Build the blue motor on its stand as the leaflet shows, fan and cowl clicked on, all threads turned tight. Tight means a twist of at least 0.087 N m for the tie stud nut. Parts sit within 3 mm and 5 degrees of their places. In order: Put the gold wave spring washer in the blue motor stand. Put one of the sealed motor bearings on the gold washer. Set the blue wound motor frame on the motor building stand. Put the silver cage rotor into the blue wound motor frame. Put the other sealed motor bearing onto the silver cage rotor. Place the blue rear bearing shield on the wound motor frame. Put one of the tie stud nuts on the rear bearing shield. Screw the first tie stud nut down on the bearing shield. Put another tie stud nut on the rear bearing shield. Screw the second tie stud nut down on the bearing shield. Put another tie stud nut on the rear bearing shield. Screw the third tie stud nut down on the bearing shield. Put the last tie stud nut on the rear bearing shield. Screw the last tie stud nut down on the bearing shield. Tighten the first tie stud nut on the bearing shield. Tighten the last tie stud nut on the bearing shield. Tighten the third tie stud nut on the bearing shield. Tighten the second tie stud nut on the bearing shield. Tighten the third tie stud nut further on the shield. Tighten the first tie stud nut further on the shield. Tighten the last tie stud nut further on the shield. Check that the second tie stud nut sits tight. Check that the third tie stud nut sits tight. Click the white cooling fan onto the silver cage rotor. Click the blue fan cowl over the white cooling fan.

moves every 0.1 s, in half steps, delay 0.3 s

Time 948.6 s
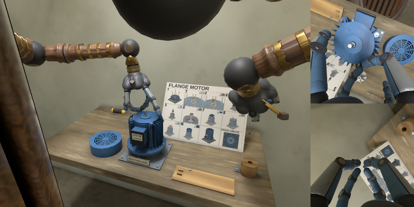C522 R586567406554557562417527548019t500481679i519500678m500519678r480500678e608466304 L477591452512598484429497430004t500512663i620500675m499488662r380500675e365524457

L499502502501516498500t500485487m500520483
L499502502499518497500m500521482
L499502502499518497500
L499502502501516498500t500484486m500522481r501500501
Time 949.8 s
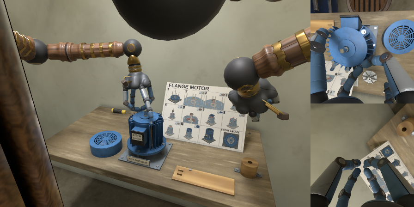C522 R586567406554557562417527548019t500481679i519500678m500519678r480500678e608466304 L477591452508598481408500460004t500511662i624500673m499488663r376500673e367522458

L499506502501516498500
L499506502501518498500t500480481i498500501m500528473r503500501
L499506502501518498500t500479481i498500501m501529472r502500501
L499506502501518498500
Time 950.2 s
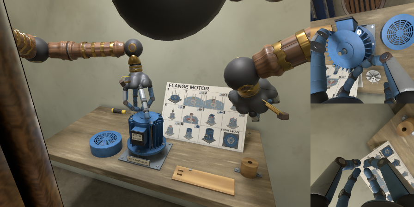C522 R586567406554557562417527548019t500481679i519500678m500519678r480500678e608466304 L477591452507598480404501472004t500511662i622500674m499488663r377500673e368521459

L499506502503518499500t500478479i498500501m501530470r502500501
L499506502503518499500
L501506503501516498500i497500501m502531469r502500501
L501506503501516498500t500477478m502532468r502500501
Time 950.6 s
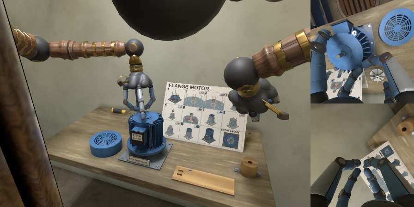C522 R586567406554557562417527548019t500481679i519500678m500519678r480500678e608466304 L477591452505598480401502486004t500511663i621500675m498488663r379500674e369520459

L501506503503518499500e509492504
L499506504503518499500t500476476i499500501m503533466r502500501
L499508504501518498500
L499508504501518498500
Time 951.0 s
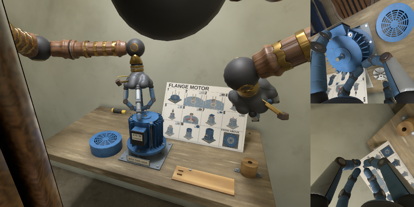C522 R585567406554557562417527548019t500481679i519500678m500519678r480500678e608466305 L477591451503598480400503498004t500512663i618500676m497488663r382500676e370519460

L501508503503518499500
L501508503503518499500i498500501m505533466r502500501
L501508503504516498500
L501508503504516498500
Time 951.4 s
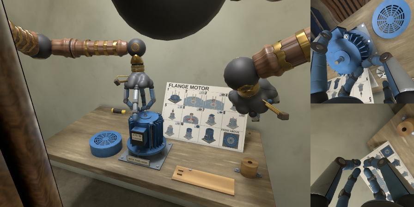C522 R586567406554557562417527548019t500481679i519500678m500519678r480500678e608466305 L477591451502598481401504512005t500512663i617500676m496488663r383500676e372517460

L501506503501518498500
L501506503501518498500
L501506503504518498500e508492503
L501506503504524498500
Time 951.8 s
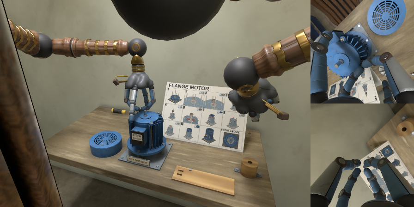C522 R585567406554557562417527548019t500481679i519500678m500519678r480500678e608466305 L477591452500599483403504525005t500512663i616500677m496488663r384500677e373516461

L501506503505530496500
L500506500505532496500
L500506500505532496500
L500506500503532495500t499476476m506532467
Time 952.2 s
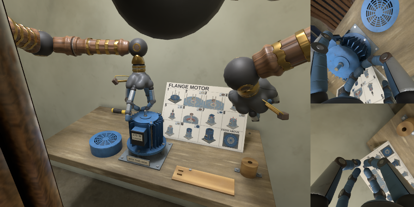C522 R586567406554557562417527548019t500481679i519500678m500519678r480500678e608466305 L477591452499599485409505541004t500512663i616500677m497488663r385500677e374515461

L500506500503532495500e501492503
L499506497505532496500
L499506497506532494500
L499506497504534493500
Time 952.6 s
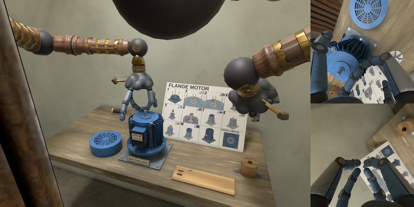C522 R586567406554557562417527548019t500481679i519500678m500519678r480500678e608466304 L477591452499599488422507563003t500511663i616500677m497488663r385500677e374513462

L499506497503534495500
L498506499503534495500
L498506499504534493500
L498506499503534492500e493494500
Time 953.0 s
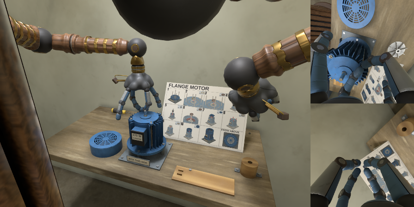C522 R586567406554557562417527548019t500481679i519500678m500519678r480500678e608466304 L477591452501600492441507580003t500511663i616500677m496488663r385500677e373511462

L498506499503534492500
L499506497503534492500t499477476m508533466
L499506497502534494500
L499506497502534494500t499477476
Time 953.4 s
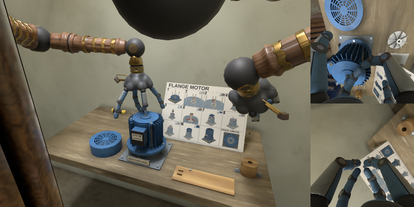C522 R586567406554557562417527548019t500481679i519500678m500519678r480500678e608466304 L477591452503600493463507593004t500511663i616500677m496488663r385500677e371510462

L499506497503534492500t499477477
L499504497503534492500t499477477m510534464
L498504496502532494500t498478478
Lt499478478
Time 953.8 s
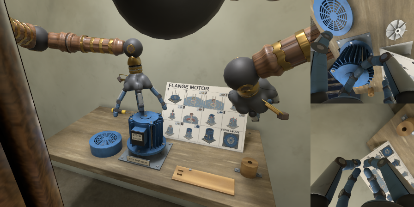C522 R586567406554557562417527548019t500481679i519500678m500519678r480500678e608466304 L477591452507600494487507599004t500511662i616500677m495487664r385500677e369509462

L494502494500506500500t500479480m507530467
L492498490500502500500t500480483m507526472
hold
L497498498500500500500
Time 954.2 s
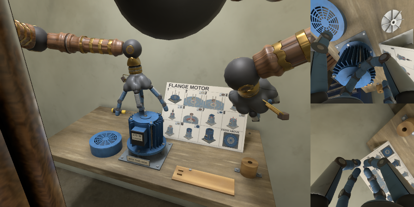C522 R586567406554557561417527548019t500481679i519500678m500519678r480500678e608466304 L478592453509599493505506600000t500507659i616500677m493496658r385500677e368509462

Lt500480482m507527471
Lt500480482m507528470
hold
L498498499500500500500
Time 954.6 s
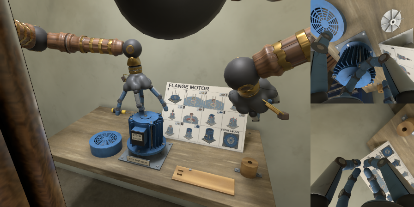C522 R586567406554557562417527548019t500481679i519500678m500519678r480500678e608466304 L478592453509599493507506600000t500506660i616500677m493495659r385500677e368509462

Lt500480481
L497500498
L497500498t500481481m507527469
L498498499t500482481
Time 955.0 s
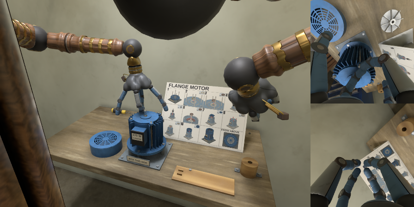C522 R585567406554557562417527548019t500481679i519500678m500519678r480500678e608466304 L478592454509599493507506600000t500506660i616500677m493495659r385500677e368509462

Lt500483481m507526469
Lm506525469
Lt500484482
Lt500485482m506524470
Lt500488484i502500499m505521473r498500499
Lt500500493i513500493m505507487r487500493
Lt500515502i521500488m505486501r479500488
Lt500522507i522500487m505476507r477500486
Li518500487r481500486
Lt500508504i512500491m502486508
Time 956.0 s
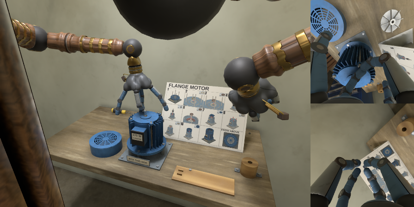C522 R586567406554557562417527548019t500481679i519500678m500519678r480500678e608466304 L478592454509599493507506600000t500507656i619500676m493495656r381500675e368509462

Lt500500501m502496504r494500495
Lt500498500m501501501
Lt500497500m501503500
Lm501503500
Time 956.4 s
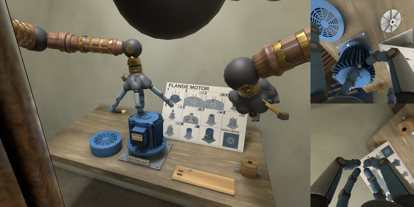C522 R586567406554557562417527548019t500481679i519500678m500519678r480500678e608466304 L478592454509599493507506600035t500528663i643500660m498473662r357500660e368509462

Lt500498500
Lm500502500
Lt500499500
Lt500499500m500502500
